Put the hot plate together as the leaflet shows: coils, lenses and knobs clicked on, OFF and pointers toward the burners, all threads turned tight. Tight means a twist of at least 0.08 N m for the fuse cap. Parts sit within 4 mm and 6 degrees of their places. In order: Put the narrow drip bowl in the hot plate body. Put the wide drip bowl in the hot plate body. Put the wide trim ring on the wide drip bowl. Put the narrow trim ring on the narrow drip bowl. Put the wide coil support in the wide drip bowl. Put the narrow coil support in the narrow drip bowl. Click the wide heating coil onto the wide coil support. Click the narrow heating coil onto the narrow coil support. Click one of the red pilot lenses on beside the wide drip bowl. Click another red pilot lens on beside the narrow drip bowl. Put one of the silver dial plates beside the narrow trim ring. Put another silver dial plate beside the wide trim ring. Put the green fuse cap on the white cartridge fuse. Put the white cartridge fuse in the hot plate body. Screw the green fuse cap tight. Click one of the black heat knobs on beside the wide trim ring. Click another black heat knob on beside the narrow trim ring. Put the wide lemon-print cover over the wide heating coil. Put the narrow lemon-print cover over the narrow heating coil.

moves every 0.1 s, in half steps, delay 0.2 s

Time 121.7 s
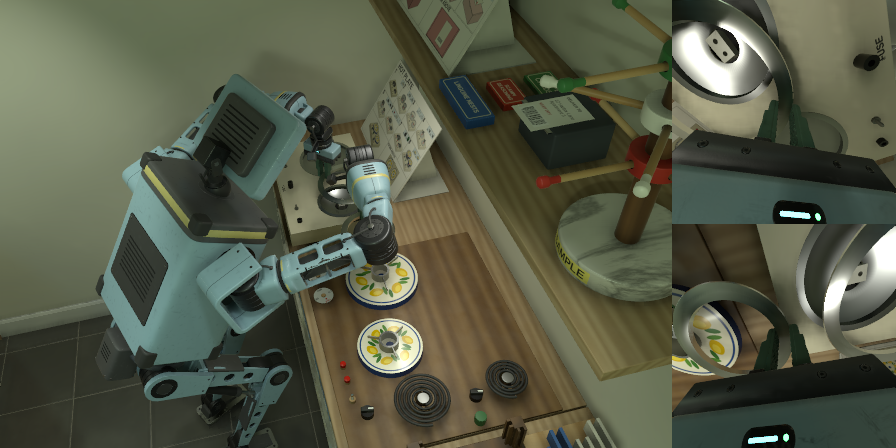C545 R495835601500600500474500597017e506782525 L462836648499600500413500550017e391782674

B504511529
B501504511
hold
hold
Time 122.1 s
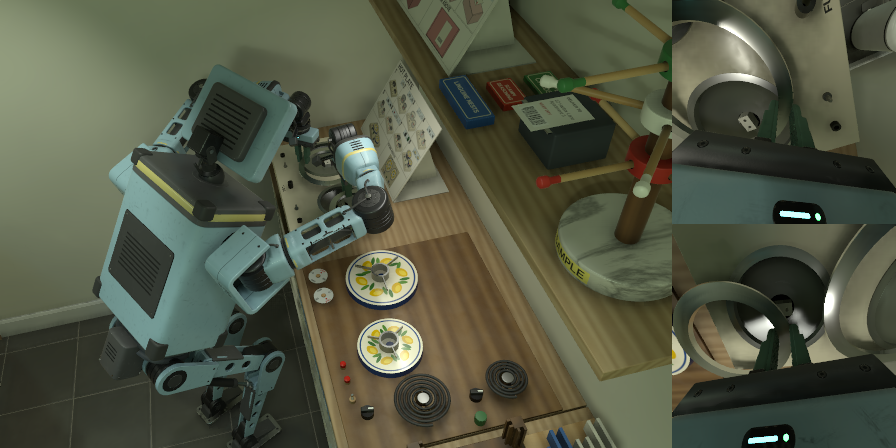C545 R487835618500600500465501594017e505782543 L449836661500600500409500542017e376782680

hold
hold
hold
hold
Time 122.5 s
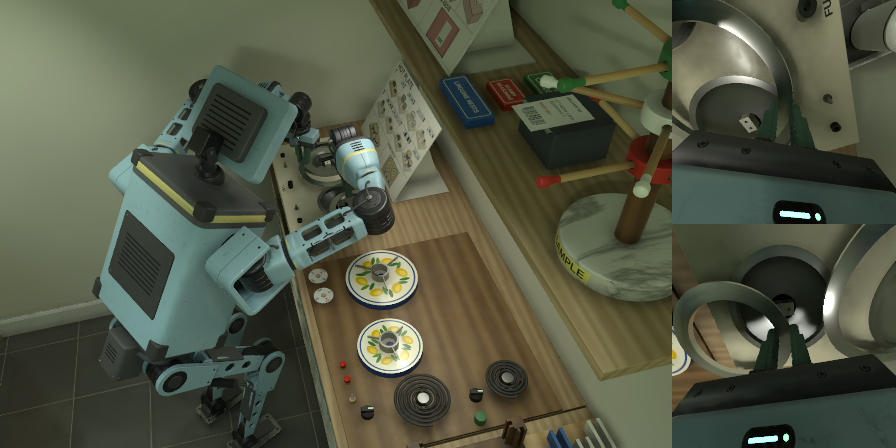C545 R487835616500600500465500594017e505782542 L450836660499600500409499542017e377782680

R484484516500496500500 L497484518500496500500
R464472538500490500500 L495472538500490500500
R444476559503484501500 L490480562499482498500
R437496566503482501500 L490500569499480498500
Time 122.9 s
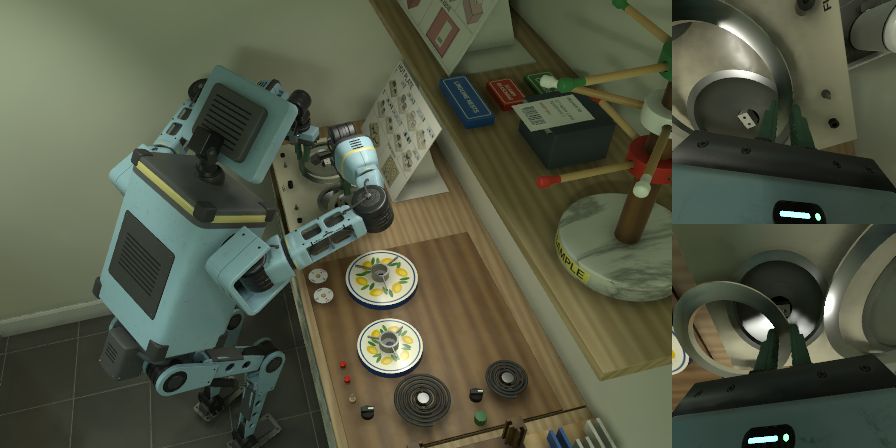C545 R484832620500600500462500592017e503781547 L449833664499600500408499539017e375781680

R452520549501486502500 L492522553500486500500
R476532526 L496532525
R493524509 L500522507
hold
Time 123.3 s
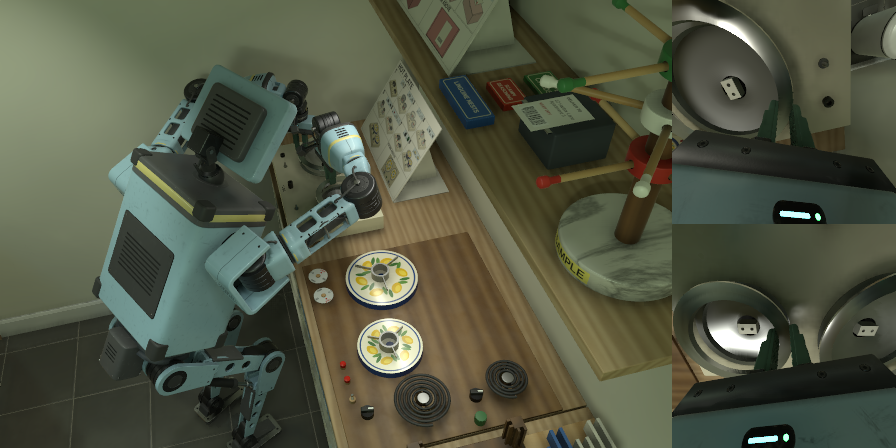C545 R474835631499600501453499588017e498783557 L448836675499600500404500529017e372784682

L500500500
hold
hold
hold
hold
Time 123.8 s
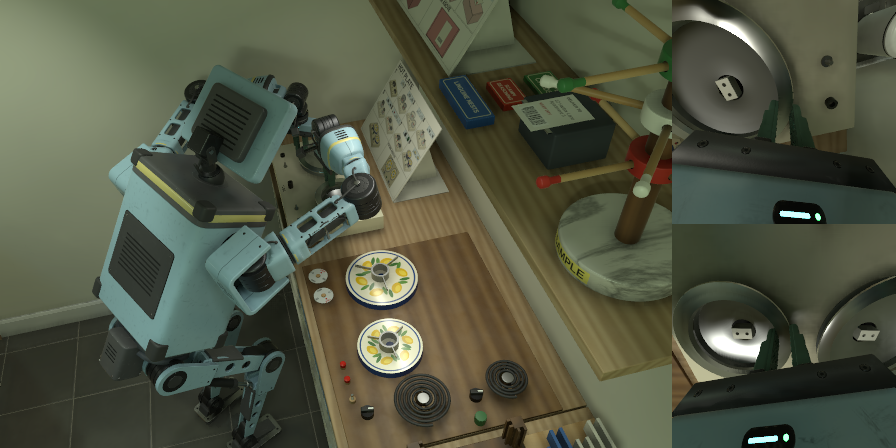C545 R474836631499600501453498588017e498784558 L448837675499600500404499529017e372784682

R502516499499500498500 L499514498502500499500
R503528498498500497500 L500526496
R502528499 L498526497
R500516500 L499516498499500498500
R500508500
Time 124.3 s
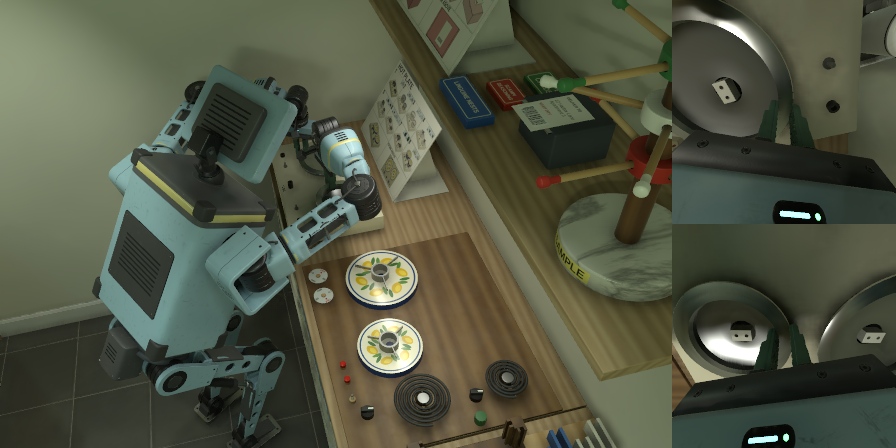C545 R474839631501600501453500588017e498785558 L448840674500600501404500529017e372786683

L500504500
hold
hold
R500502500500500500510 L500502500500500500510
L500500500
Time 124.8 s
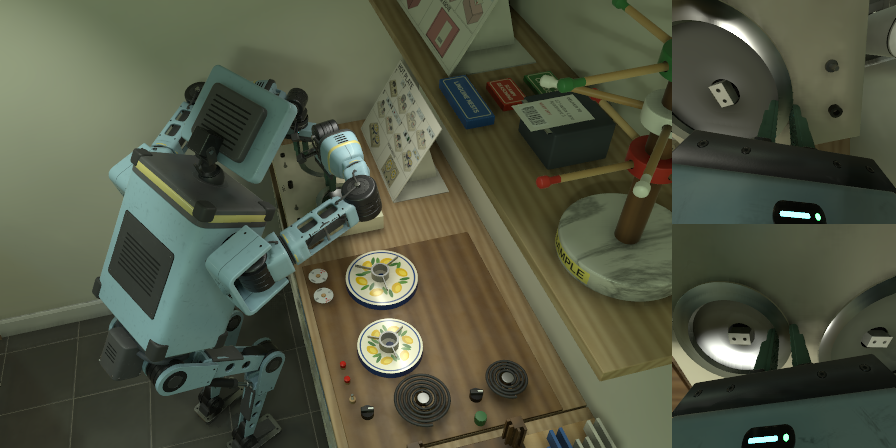C545 R474841631501600500453500588017e498786558 L447841674500600500404500529017e372787683

hold
R500498500 L500498500
R500486500e497486499 L500488500
R502470496 L500476500
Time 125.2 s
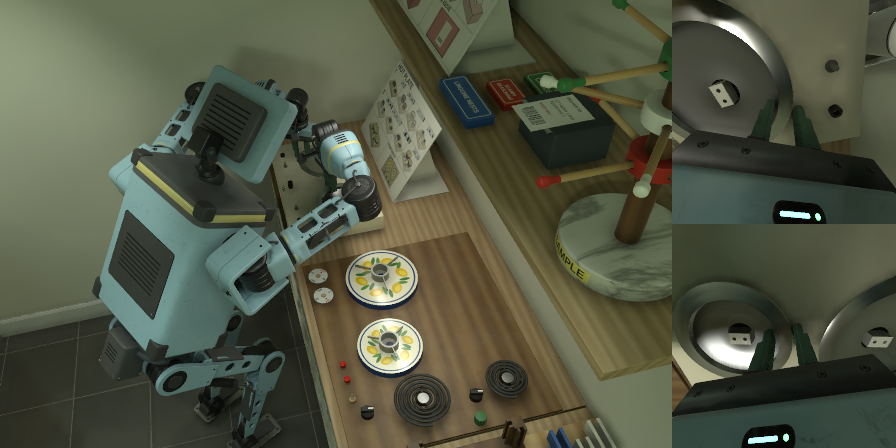C545 R474841630501600500453500588027e498786558 L447841674500600500404500529027e372787683

R509468480500498500500 L498474492500492500500
R515476463500496500500 L498478485500486500500
R517486458500494500500 L497482483500484500500
R515496463500494500500 L497484488500486500500
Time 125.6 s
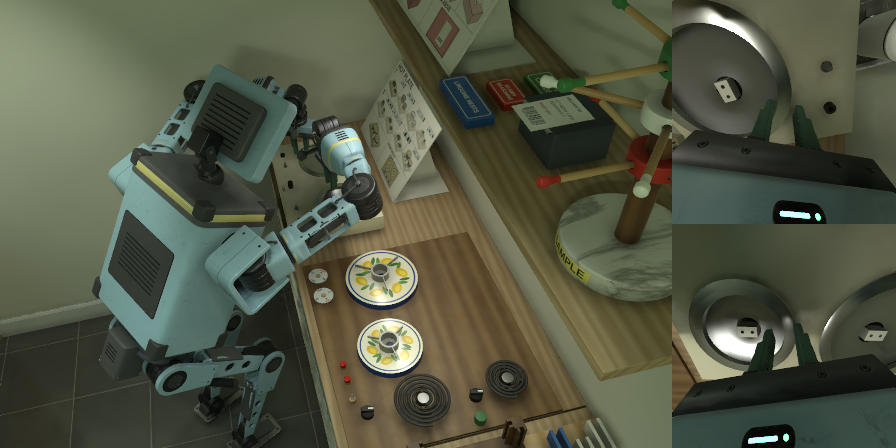C545 R476835626501600500452500588027e500782554 L447836673500600500403500524027e371784682

R509500480 L499492494500492500500
L499498498
hold
hold
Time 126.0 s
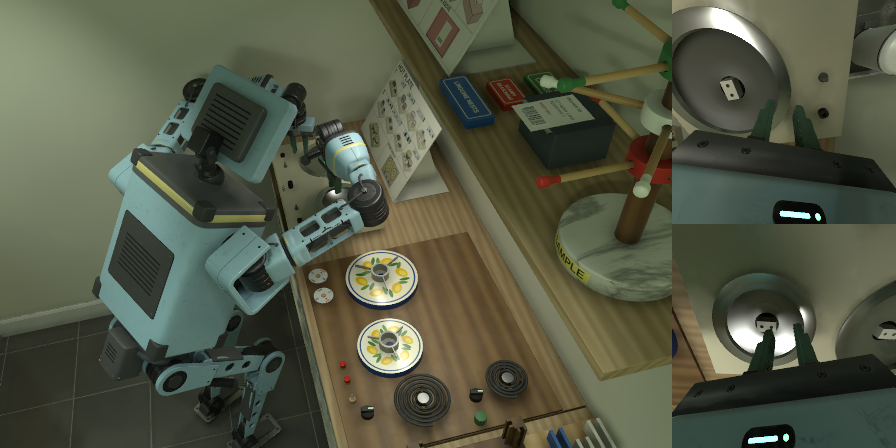C545 R478834622501600500449500586027e502782549 L447834671500600501402500518027e371783682

B500500499
B499498491
B498494476
R501500497 B496490460
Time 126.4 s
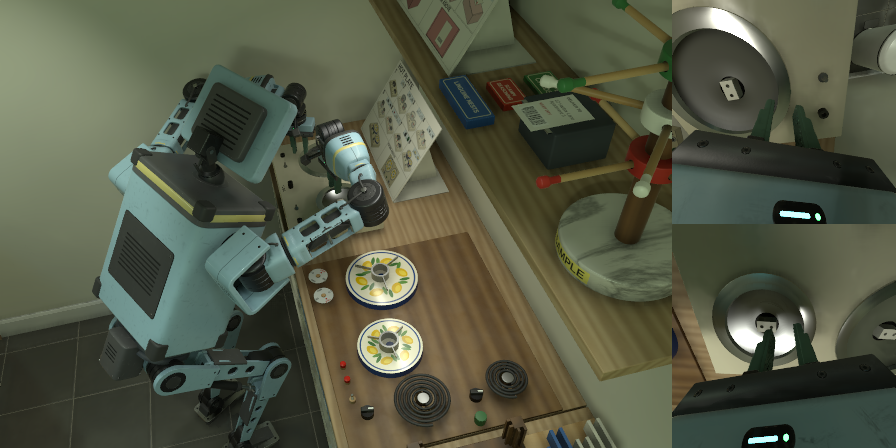C545 R479834621501600500450500587027e502782548 L448834670500600500402500519027e373783682

B495487446
B494485437
B494484432
B494484432
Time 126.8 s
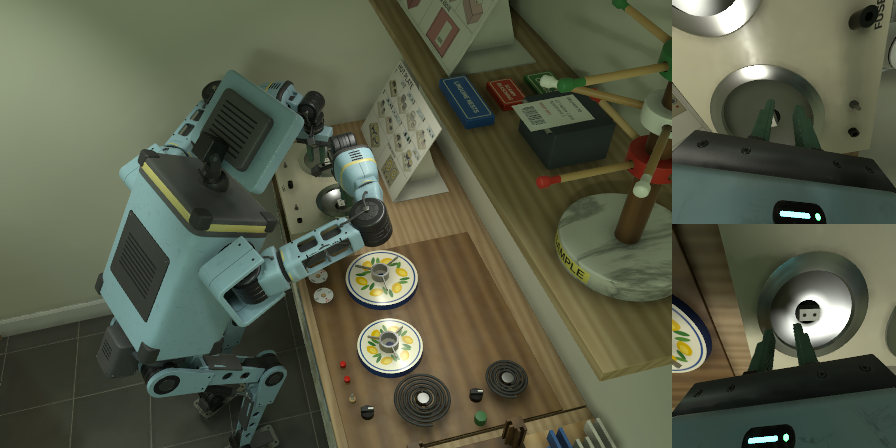C545 R491834598501600500464500593027e503782523 L468834652500600500406500533027e395783675

B494485437
B495488446
R498500501 B496491459
B498494475
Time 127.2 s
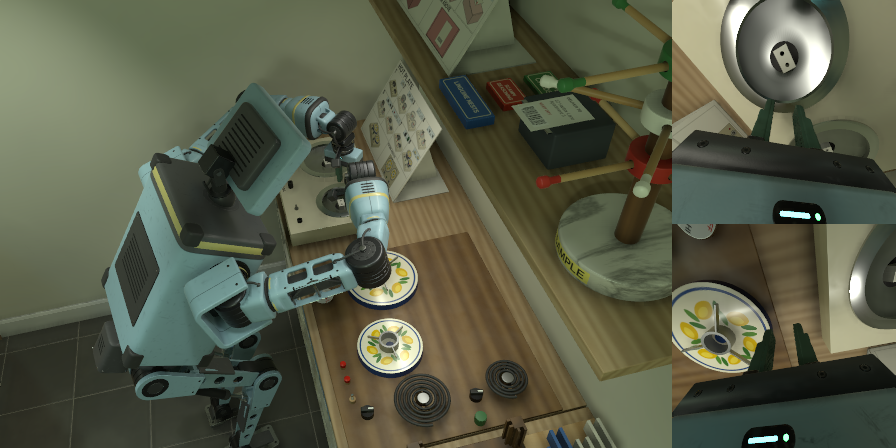C545 R501834568501600500482500598027e499782492 L488834625500600501414500550027e421783662

B499497489
B500497489
B501494475
B501490458
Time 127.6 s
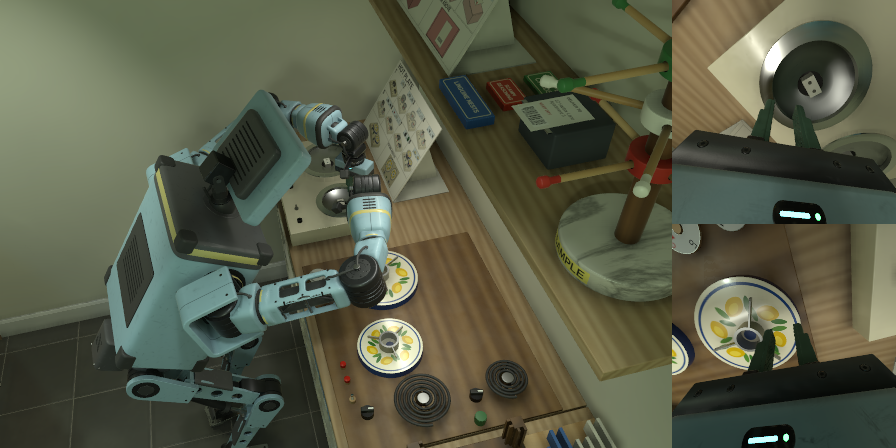C545 R502834559501600500488500599027e496782483 L493834617500600500417500555027e428783657

B500486444
B500483435
B500483431
B500483432
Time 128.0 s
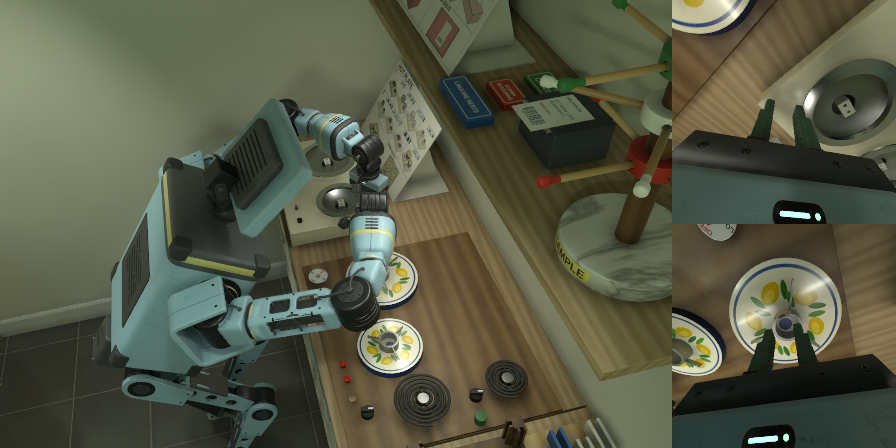C545 R507835534501600500503500600027e489782460 L507834592500600500426500567027e449783642

B500484437
B500487447
B500490460
B500494475
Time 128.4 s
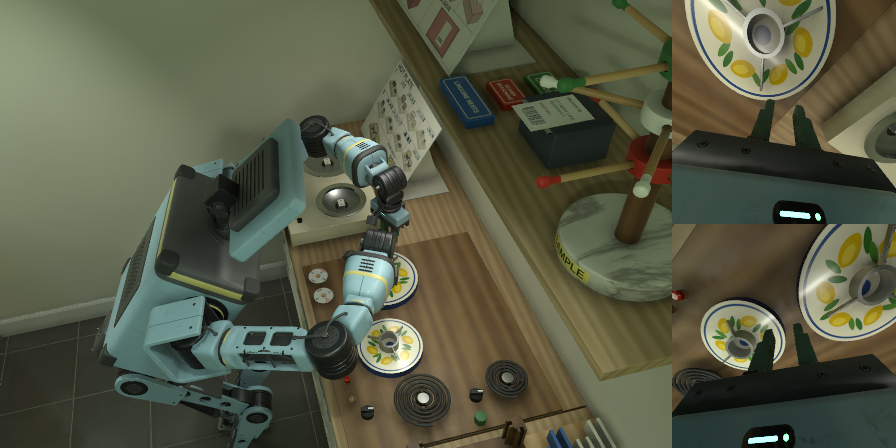C545 R507835502501600500522500598027e476782433 L518834559500600500440500580027e471783619

hold
hold
hold
hold
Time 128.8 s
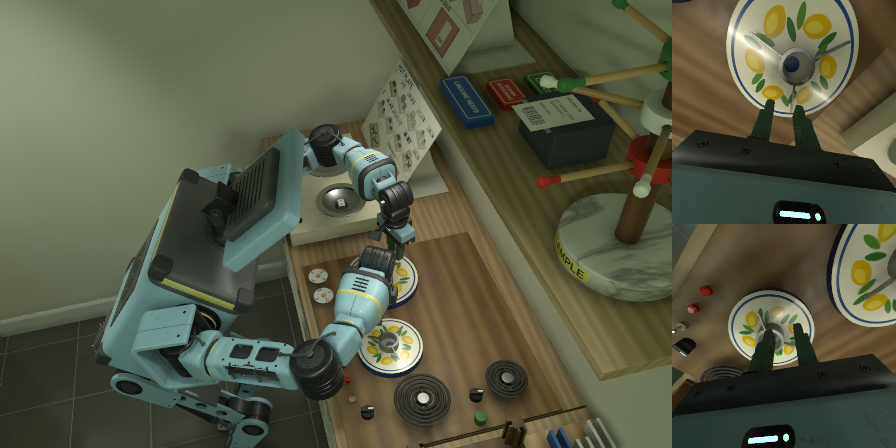C545 R506834495501600500526500597027e472782427 L520834552500600500444500583027e475783613

hold
hold
hold
R489498474500496500488 L492508498500486500488
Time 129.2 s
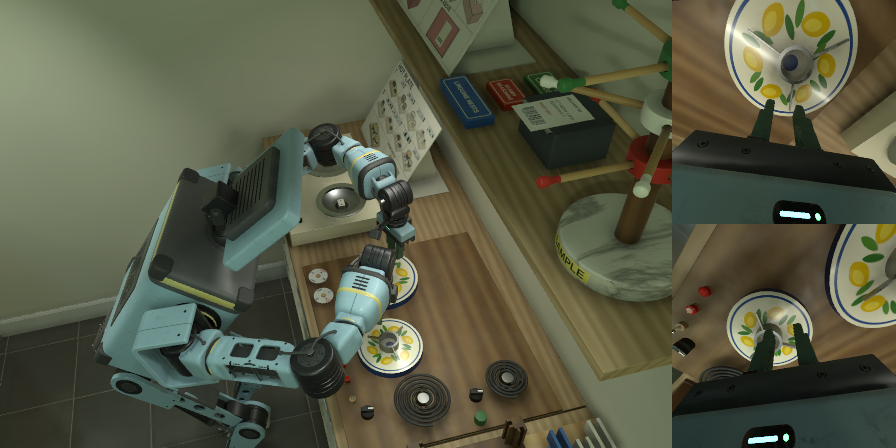C545 R506834495501600500526500597027e472782427 L520834552501600500444500583027e475783614

R479500450500492500500 L486516497500474500500
R481516453 L485522495500474500500
R490534476501496502500 L489526497498482501500
R496528493 L496520500
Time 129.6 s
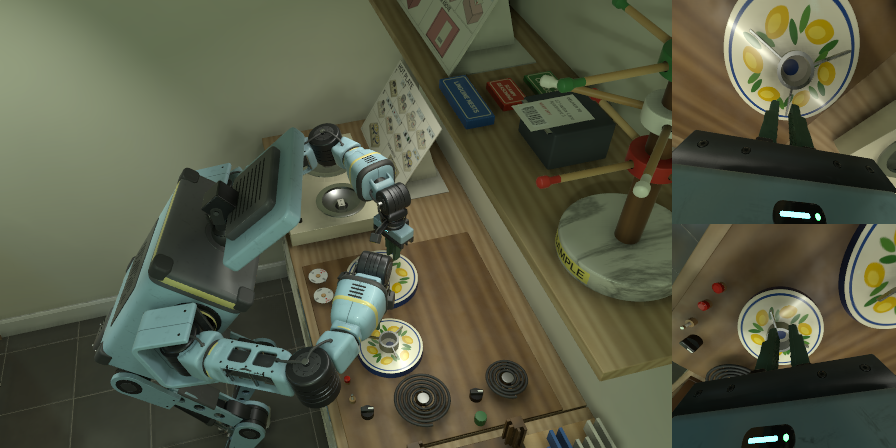C545 R503836488501600500523500597015e469783419 L517837551501600500433500574015e475784614

hold
R499500498
hold
hold
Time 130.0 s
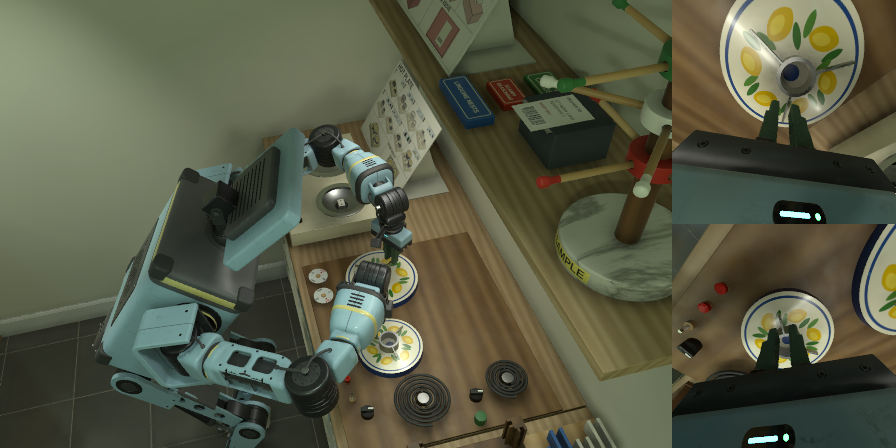C545 R503839487500600500521500598015e469785418 L517840551500600500430500572015e475785615

hold
R497512499 L496510505502502499500
R493524497 L492520510503504501500
R495528499 L495526508
R498522501499502498500 L499522503
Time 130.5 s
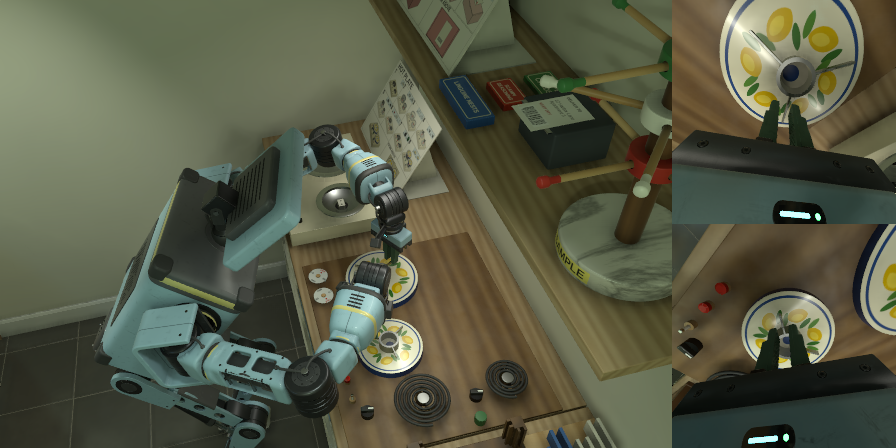C545 R502841486500600500522500598015e469787418 L516841552500600500431500572015e474786616

R500514500 L500514500
R500504500500500500500
hold
hold
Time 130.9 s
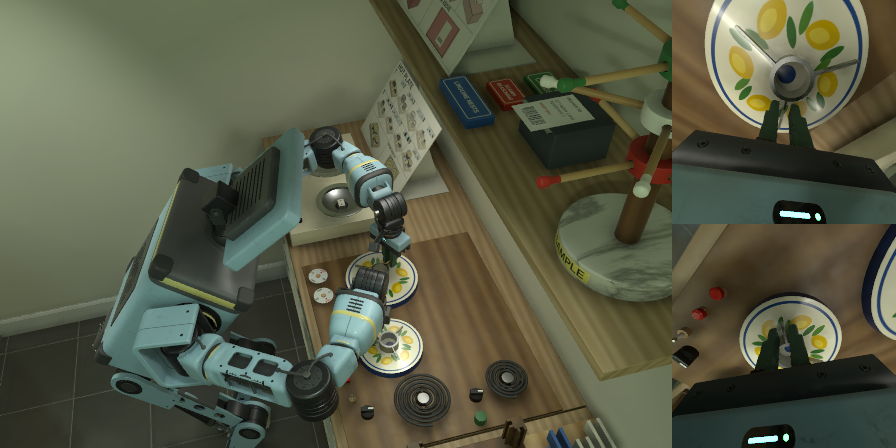C545 R502845486500600500522500597015e469788417 L516845552500600501431499573015e475788616

R500500500500500500485 L500500500500500500485
hold
hold
hold
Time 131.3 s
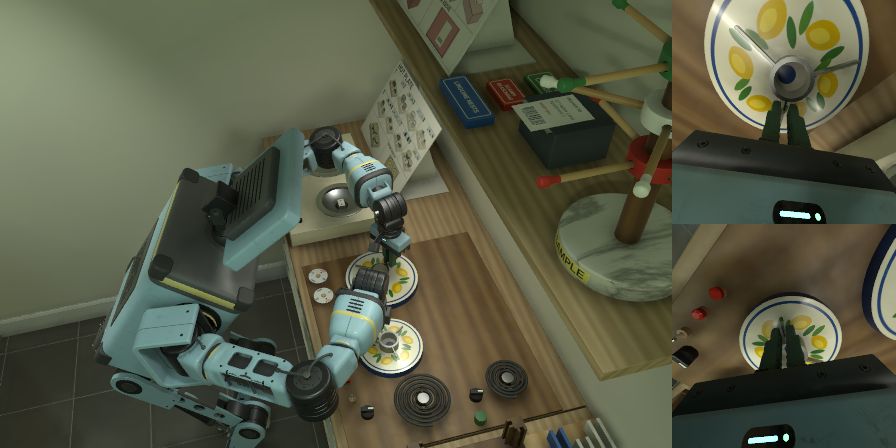C545 R502845486500600500522500598002e469788417 L516845552500600501431499573002e475788616

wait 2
R500498500 L500496500
R500488500500496500500 L501480502
R502476503500490500500 L505462501500498500500
R501468509500480500500 L518452503500484500500
R502464515500472500500e502476515 L532452507500470500500
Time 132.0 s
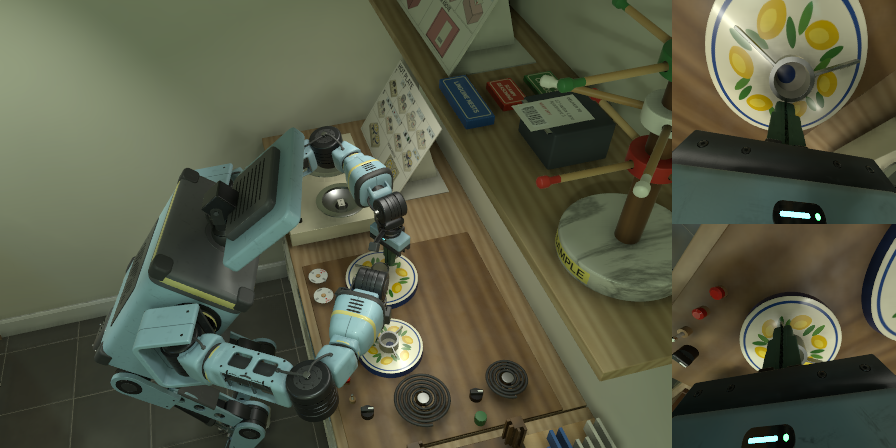C545 R502843486500600500520500598002e469787418 L516842553500600501431499573002e474786616

R505460516499466498500e503478517 L545450508500460500500
R504462514499466498500e503480517 L548452511500458500500
R504470511500474500500e503488512 L539460507500466500500
R502480508500482500500 L527474507500476500500
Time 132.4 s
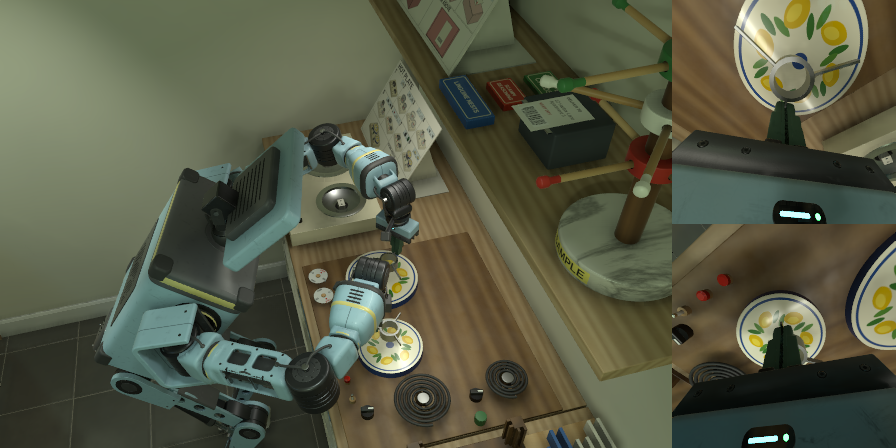C545 R503835489500600500499500600002e470783421 L524832554499600501416499555002e475781611

R500490504500490500500 L514486503500486500500
hold
hold
hold
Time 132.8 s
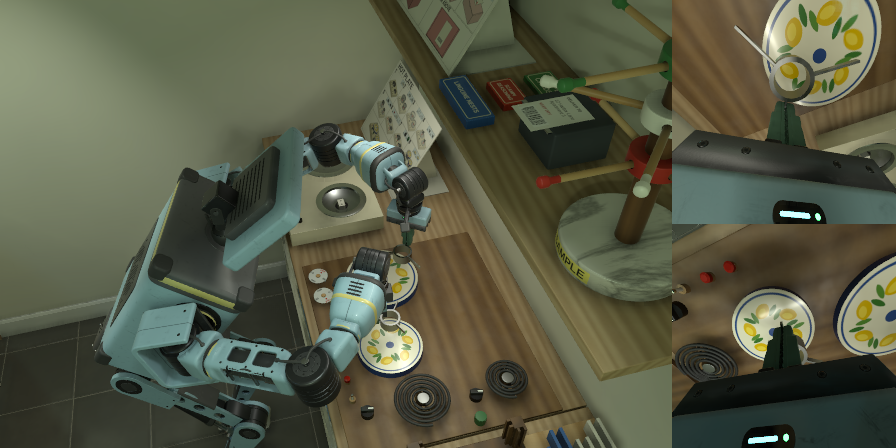C545 R503832491500600500487500599002e470782422 L529827555499600501409499541002e476780609

B500501504
B500502516
B500504532
L501500502499500498500 B499505547
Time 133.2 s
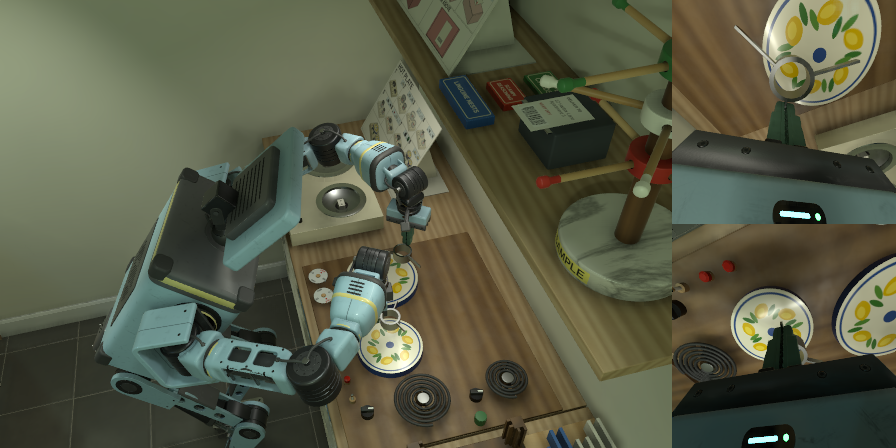C545 R504832493500600500485500599002e472782424 L528827558499600501408499540002e474780611

B499507559
B499508566
B499508569
B499508567
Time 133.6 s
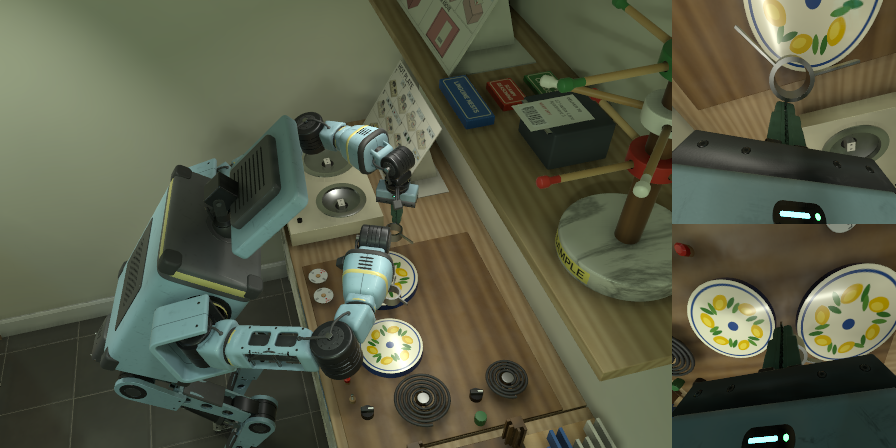C545 R505832517500600500469500595002e486782444 L519827585500600501403500524002e457780629

B499507561
B499506550
B499505536
B500503519
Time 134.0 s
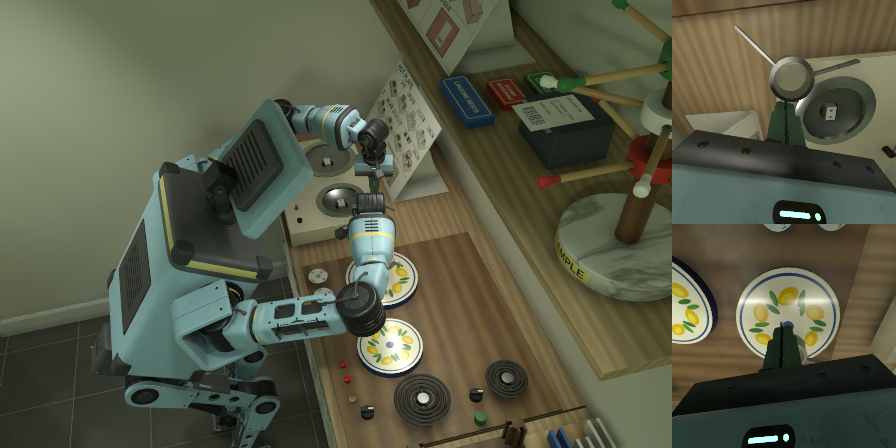C545 R503832544500600500452501588002e497782468 L504827614500600500400500506002e435780645

B500501510
L502500499501500502500 B501501515
B501503530
B502506546
